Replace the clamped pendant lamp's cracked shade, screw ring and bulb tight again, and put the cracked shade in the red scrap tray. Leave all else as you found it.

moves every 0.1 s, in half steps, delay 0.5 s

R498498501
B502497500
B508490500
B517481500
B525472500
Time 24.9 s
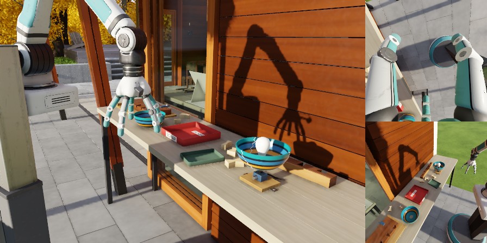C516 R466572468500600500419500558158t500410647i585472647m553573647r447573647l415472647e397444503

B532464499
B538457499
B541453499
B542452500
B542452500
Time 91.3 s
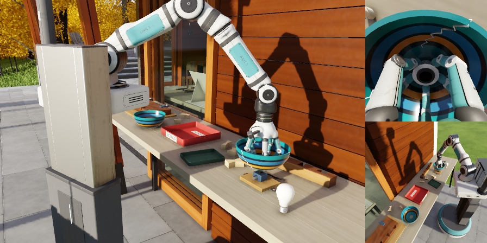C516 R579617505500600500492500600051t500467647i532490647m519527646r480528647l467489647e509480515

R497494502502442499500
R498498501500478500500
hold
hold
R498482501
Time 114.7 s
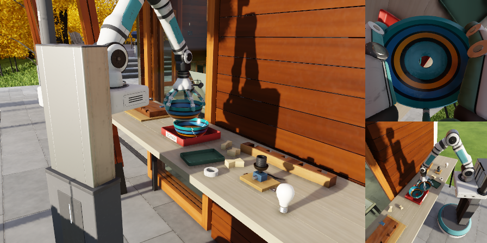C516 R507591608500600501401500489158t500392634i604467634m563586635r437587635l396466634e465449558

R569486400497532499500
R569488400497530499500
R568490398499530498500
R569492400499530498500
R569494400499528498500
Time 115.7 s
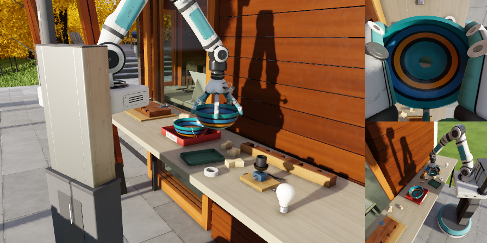C516 R544586555500600501411500546158t500391634i604466634m563586635r437587635l396466634e478449536

R565510400499520498500
R564516403499520498500
R556524417499516498500i485503509m493490507r506488508l516503509
R544530433499512498500
R527532459499508498500
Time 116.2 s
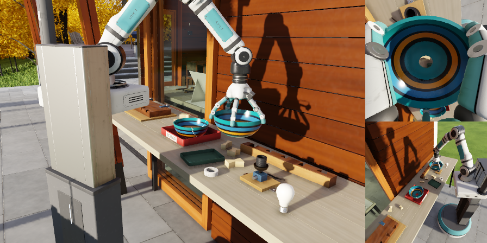C516 R563587528500600500424500565158t500391634i604466634m563586635r437587635l396466634e489456525

R511530480
R501520495
R497512499
R497504502
R497502502
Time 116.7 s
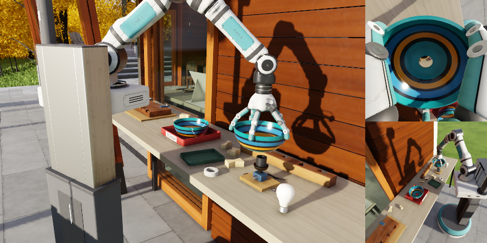C516 R578594506500600500435500576158t500391634i604466634m563586636r437587636l396465634e500467516

hold
R497496499i485502508m494491506r507488507l516505509
hold
hold
hold
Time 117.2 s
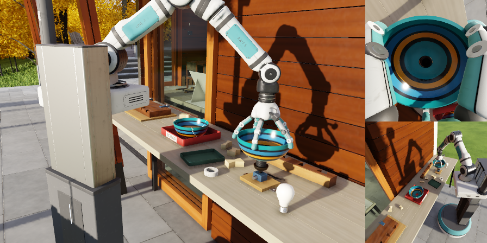C516 R579599505501600500435500576158t500391634i604466635m563586636r437587636l396465634e502470516

hold
R495496503
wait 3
R496496500
R493500504
R492502507
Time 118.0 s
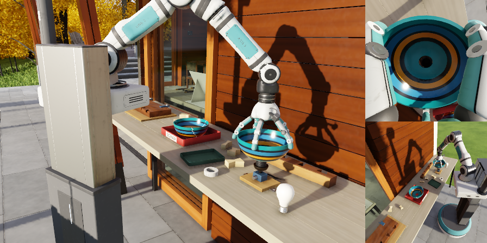C516 R579599505501600500435500576158t500391634i604466634m563586636r437587636l396466634e502470516

R492504507t499511506l517505510
R495506503
R496508500
R496508500
R496508500
R496508500
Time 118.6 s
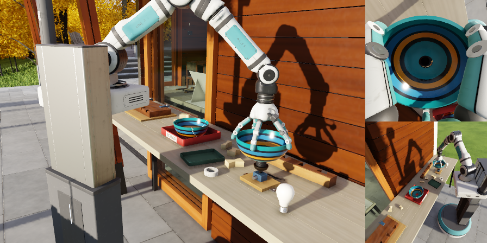C516 R578600506501600500435501576158t500391634i604466634m563586636r437586636l396466634e502470516

R497508499t499511506m495492505r506489506l517504509
R497508499
R496506500
R496506500
R496508500
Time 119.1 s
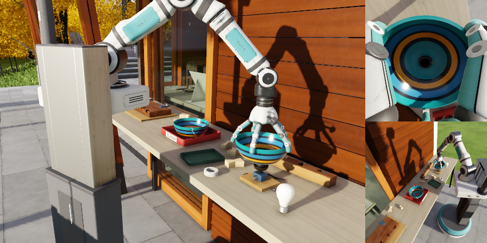C516 R578603506501600500435501576158t500391634i604466634m563586636r437586636l396466634e503471516

R497496499
hold
hold
hold
hold
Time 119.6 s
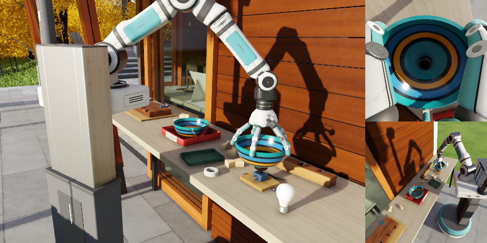C516 R578606506501600500435501576158t500391634i604466634m563586635r437586635l396465634e504472516

hold
R498496501499500503500
R498498501
R498498501
R500498500
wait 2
Rt499511506i485503508l518505510
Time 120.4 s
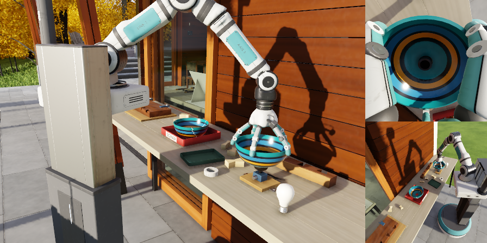C516 R578606506500600500435500576158t500391634i604466634m563586636r437586635l396466634e504473516

R497496499
hold
hold
hold
R496500500
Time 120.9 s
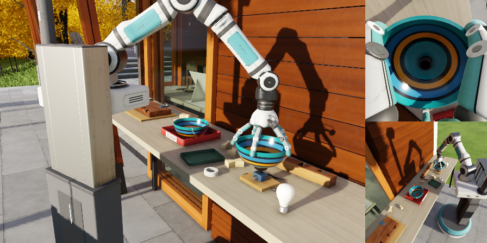C516 R578606506500600500435500576158t500392634i604466634m563586635r437586635l396466634e505473516

R496504500
R496506500
R497506499
R497506499
R497504499
R497496499
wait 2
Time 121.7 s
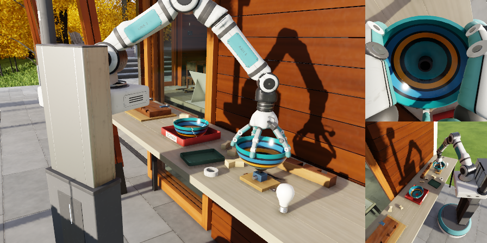C516 R578608506500600500435500576158t500391634i604466634m563586635r437586635l396466634e505475516

hold
hold
hold
Rt499509505i488502507m496494504r505491506l514503508
R496498500502500499500t500503502i496501503m499498502r502497502l505501503
Rt500499500i501500500m500501500r499500500l499500500
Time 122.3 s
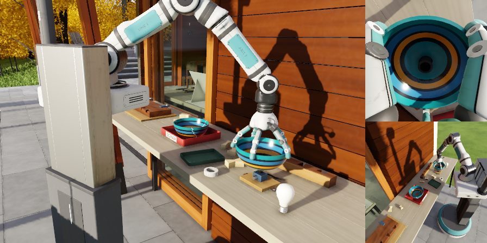C516 R578608506500600500435500576158t500392634i604466634m563587635r437587635l396466634e506475516

R497496499t500499500
R498486501t500500499i500499500m500500499r499500499l499500500
R498472501t500500499i500499500m501500499r500501500
R497460499t500498497i503499498m502502498r499503498l498499498
R496456500t500494495i506498496m506508494r495508494l494498496
R497462499i506499496
R497474499t500496497l496499497
R497486499t500498499r498502498
